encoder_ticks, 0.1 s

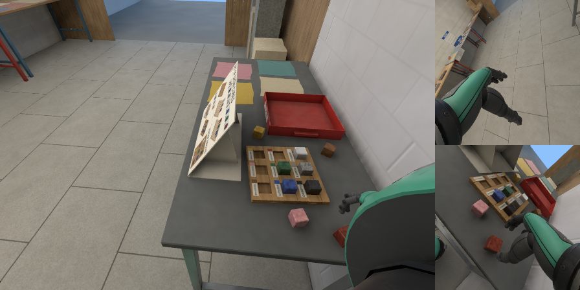R joints -54 5 57 132 64 -62 -30, 152 -473 88, -1 1 -100, 99 -15 -1, 64, tips 15 7 124, 24 86 125, 7 87 125, -10 40 66, -22 39 59. L joints 17 58 22 112 62 -98 7, 430 444 352, 0 0 -100, -100 0 0, 96, tips 15 12 123, 21 -106 124, 4 -106 125, -13 -107 122, -28 -104 102. Torso joints 351. Base. Head -25 42. Camera 90 -35 593, 65 -31 -69, -42 -91 1
1432,2103,2701,3552,2779,1345,1711,64,15,7,124,24,86,125,7,87,125,-10,40,66,-22,39,59,2246,2713,2301,3317,2752,931,2133,96,15,12,123,21,-106,124,4,-106,125,-13,-107,122,-28,-104,102,351,0,0,2048,1763,2526

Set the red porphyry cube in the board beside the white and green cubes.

1428,2112,2699,3540,2794,1343,1688,65,15,7,124,24,86,125,7,87,125,-10,40,66,-21,39,59,2248,2713,2300,3317,2753,931,2133,96,15,12,123,21,-106,124,4,-106,125,-13,-107,122,-28,-104,102,351,0,0,2048,1763,2526
